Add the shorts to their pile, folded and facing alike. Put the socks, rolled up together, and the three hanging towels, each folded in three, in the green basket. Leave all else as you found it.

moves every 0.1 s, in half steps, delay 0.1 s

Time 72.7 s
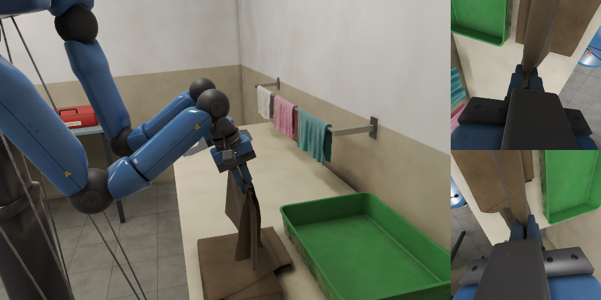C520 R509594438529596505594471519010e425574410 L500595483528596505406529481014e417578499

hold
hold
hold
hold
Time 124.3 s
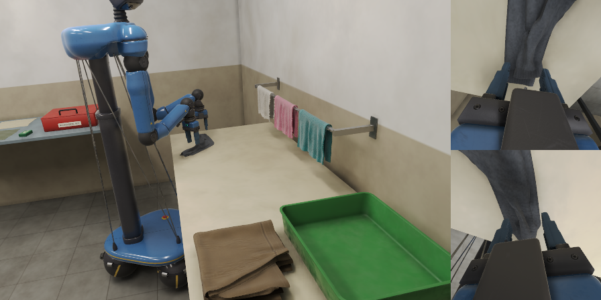C520 R446657708507600502575496435056e395622647 L452657768500600500407500463056e376622754

R528494489503504492504 L496500510500466500500
R526496490503506492500 L496500510500466500500
R524496492501506492505 L497500508500466500500
R526496492502504490500 L497500508500464500500
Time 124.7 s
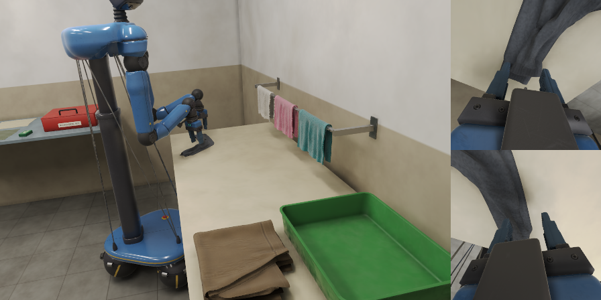C520 R451656706512599504573494432056e394622646 L451657770500600500420500440056e376622754

R526496490504504490506 L497500508500464500500
R524496490503504492500 L497500508500466500500
R524494492503504492500 L497500508500466500500
R523494494504506490500 L497500508500466500500
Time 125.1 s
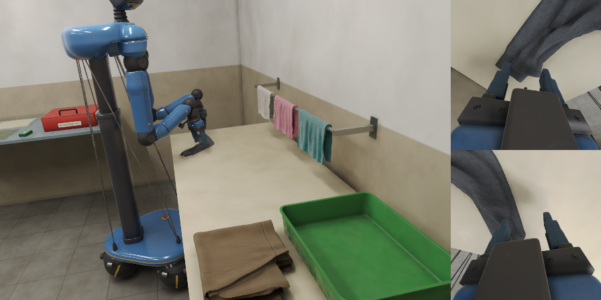C520 R457655704519598505570490429062e393622646 L450657771500600500439500421056e376622754

R523494494502506490500 L499502506500466500500
R524494492501504492500 L499502506500466500500
R523494494503504492504 L497500506500466500500
R521496494503504492500 L497500506500466500500
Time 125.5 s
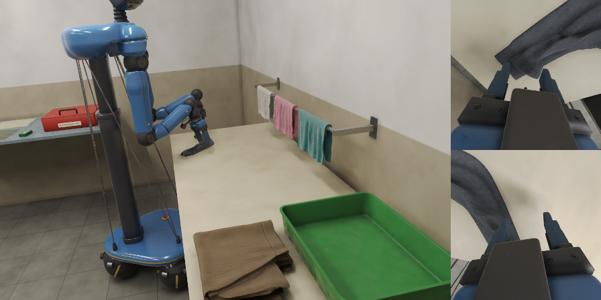C520 R462654703525597506567488426062e393621646 L450657773500600500462500408056e375622754

R521496494503504492505 L497502504500466500500
R522496492504506490500 L499502504500466500500
R521494494504506490500 L499502504500466500500
R519494495501504492500 L500502502500466500500
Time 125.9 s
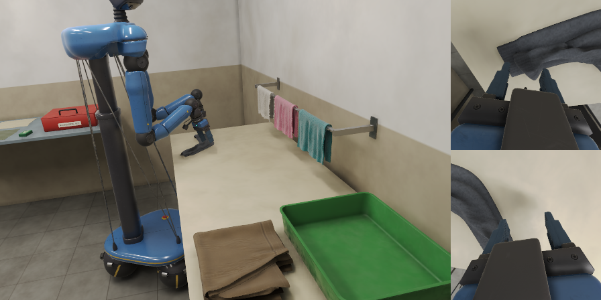C520 R467653701532595508563485424067e392621645 L449658774500600500487500401056e375622754

R521496496501504492500 L498504502500466500500
R521496494503506492500 L498504502500466500500
R519494493503506492503 L500502502500468500503
R517494493504504490500 L500502502500470500500
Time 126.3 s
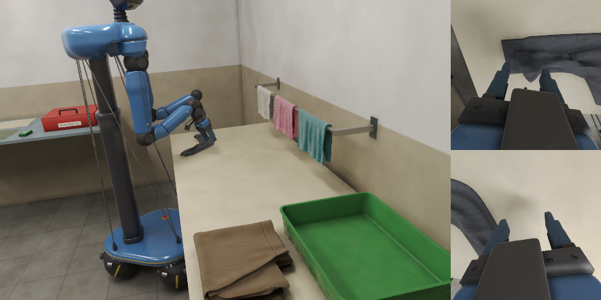C520 R472652700537592508559484421067e392621645 L449659774500600500514500401056e375622754

R519496495504504490500 L500504500500472500500
R519496495504504490500 L498510500500482500500
R519494497504504490500 L500516500
R517494497504504490500 L500522500
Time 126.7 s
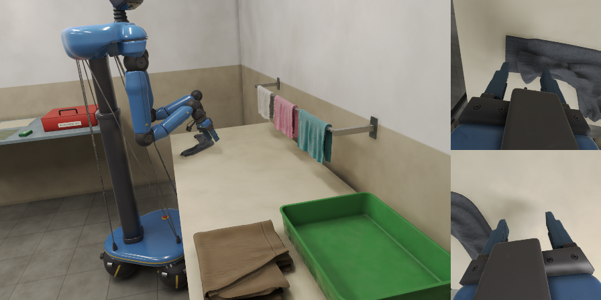C520 R476651699544589510555482419070e391621644 L449660774500600500530500405059e374622754

R517494497504504490500 L500526500
R517494497504504490500 L500528500
R517496497504504490500 L498526500
L498516500
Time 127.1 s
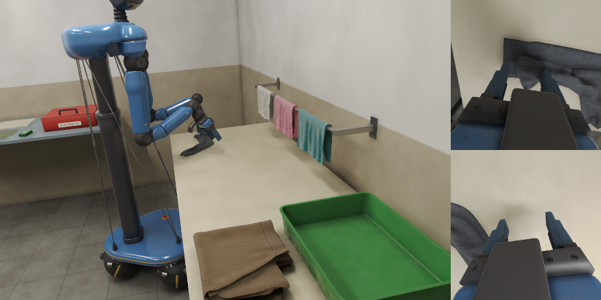C520 R480650698550586511551480416070e390621644 L449666774500600500530500405059e373622754

R502498498 L500506500
R500498500
hold
hold
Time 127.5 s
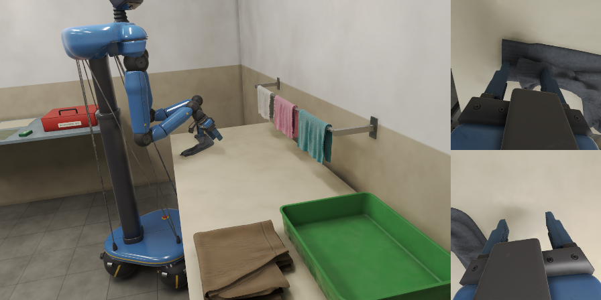C520 R481649698552585511551480416070e390621644 L449668774500600500530500404059e373622754

L500502500
hold
L500502500
L500504500
hold
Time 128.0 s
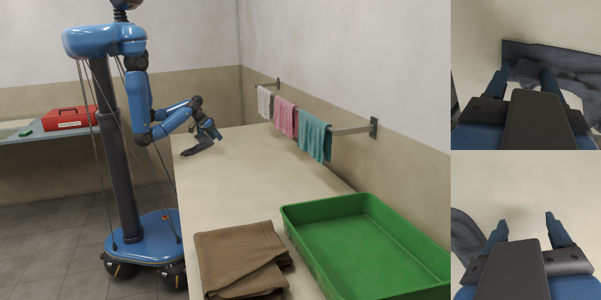C520 R481649698552585511551480416070e390621644 L449668774500600500530500404059e373622754

hold
L498502500
L498504500500500500486
hold
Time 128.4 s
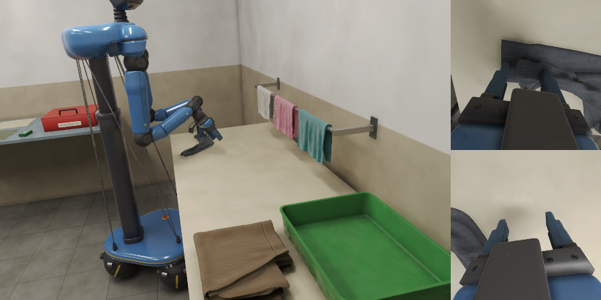C520 R481649698552585511551480416070e390621644 L449669774500600500530500404059e373622754

hold
hold
hold
hold
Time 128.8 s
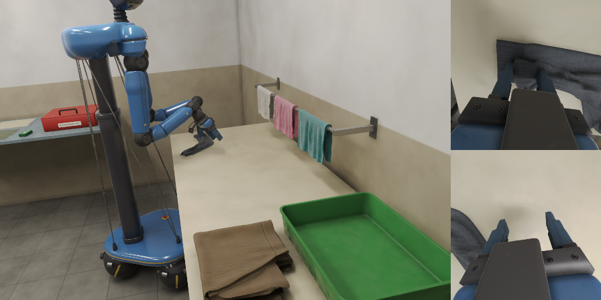C520 R481649698552585511551480416070e390621644 L449669774500600500530500404045e373622754

L500502500500500500490
L502504500500500500490
L500504500500500500497
hold
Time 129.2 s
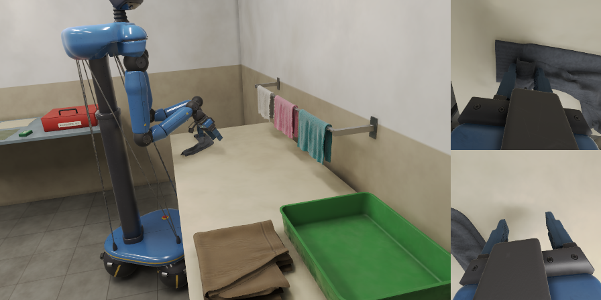C520 R481649698552585511551480416070e390621644 L449669774500600500530500404035e373622754

hold
hold
L500504502
hold
hold
hold
hold
L500504500
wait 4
L500504502
hold
hold
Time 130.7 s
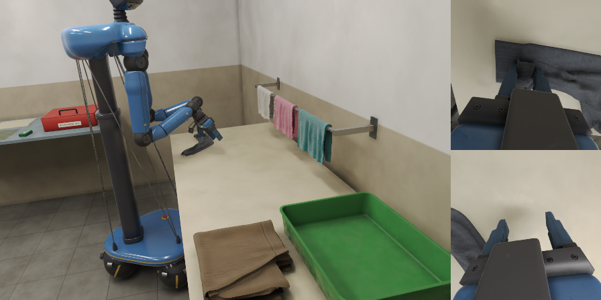C520 R480649698552585511551480416070e390621644 L449669774500600499529499404032e373622754

hold
hold
hold
hold
hold
hold
hold
L500506502
hold
L500504500
hold
L500504502
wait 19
L500506502500500500490
L500506502500500500490
